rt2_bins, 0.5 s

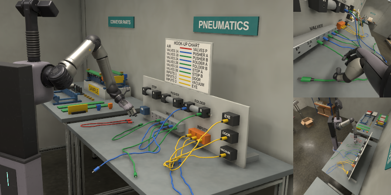R 436 -362 937, 40 -25 -88, -52 -85 0, 15, tips 14 20 91, 14 59 91, 5 37 62, -8 34 55. Base. Camera -1159 -1370 1488, 84 49 -23, 50 -86 1

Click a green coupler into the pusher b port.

0 170 145 106 126 123 189 206 128 128 128 128 128 128 128 128 128 128 128 128 128 128 128
